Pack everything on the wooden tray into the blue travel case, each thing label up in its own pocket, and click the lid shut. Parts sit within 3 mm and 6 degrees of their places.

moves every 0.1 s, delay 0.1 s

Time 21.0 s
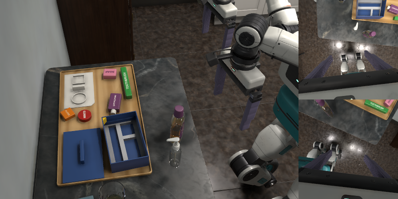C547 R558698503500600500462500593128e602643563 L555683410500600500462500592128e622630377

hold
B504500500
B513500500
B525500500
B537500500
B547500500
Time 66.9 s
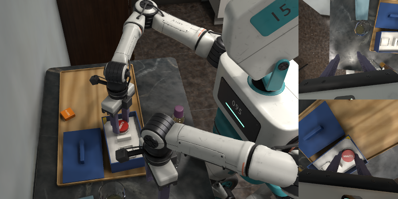C547 R473749446500600500552500585060e495677518 L504715364500600500462500592070e569635329

R500498500
R499489501
R495481502500501500500
R481479507500504500500
R466482514500507500500
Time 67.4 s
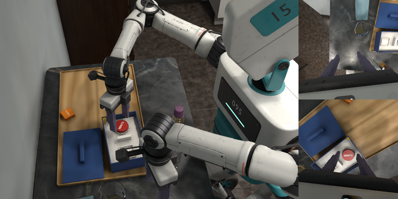C547 R471743447500600500553500585066e495676518 L504715364500600500462500592070e569635329

R456490518500509500500
R451497520500510500500e497498494
R450501521501510500500
R449502521501511501500
R449504521501511501500
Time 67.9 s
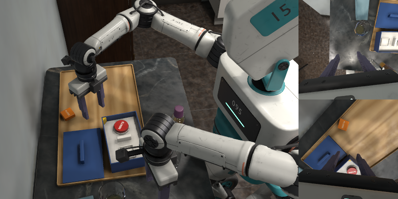C547 R446739458501600500568500573066e494675516 L504715364500600500462500592070e569635329

R450505520500510501500
R454510518500509501500
R460515516501507502500
R473518510501504502500
R487518505
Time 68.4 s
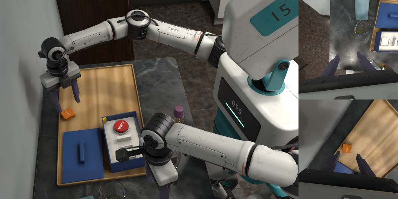C547 R422745468501600500579499561066e488678503 L504715364500600500462500592070e569634329

R495511501500501501500
hold
R500501499
hold
hold
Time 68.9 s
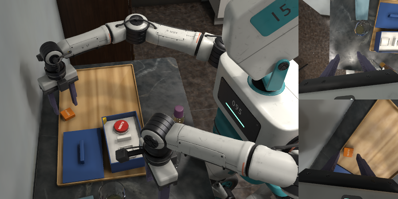C547 R420749468500600500580500560066e487681501 L504715364500600500462500592070e569635329

hold
R500510500
R500519500
R500520501
R499514500
R500508500
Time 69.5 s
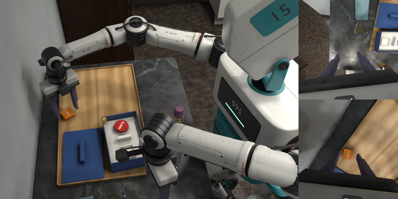C547 R420755468500600500580500560066e487684501 L504715364500600500462500592070e569635329

hold
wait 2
R500500500500500500460
R500500500500500500460
R500500500500500500460
hold
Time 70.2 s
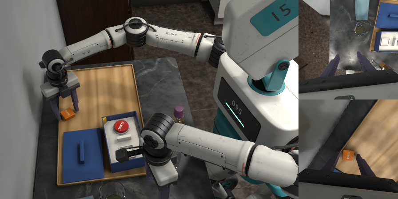C547 R420757468500600500580500560060e487684501 L504715364500600500462500592070e569635329

R500500500500500500460
R500500500500500500490
R501494499500501500490
R504483497500501500490
R514474489500503500500
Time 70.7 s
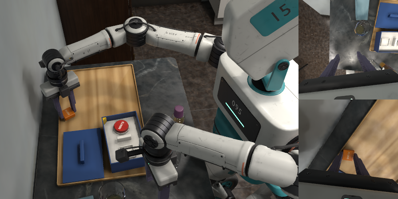C547 R420755468500600500581500559043e487684501 L504715364500600500462500592070e569635329

R528472477500505500500e507481513
R539475468500507500500
R544480465500508499500
R546483463500509499500
R546483463500510499500
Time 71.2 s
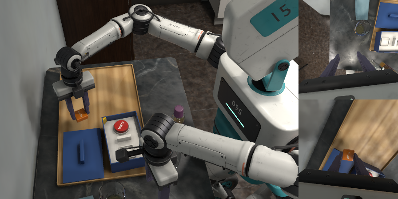C547 R438742453499600500587501549043e490676508 L504715364500600500462500592070e569635329

R547483463500510498500
R546484462499509498500
R546485461499509499500e499485486
R547485462500509499500
R545492464500508499500
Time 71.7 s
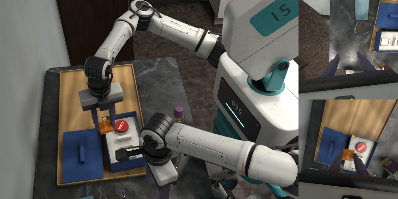C547 R464733432499600500595501532043e491669504 L504714364500600500462500592070e569635329

R541507467499507499500
R531517475499505499500
R516522487
R505519495
hold
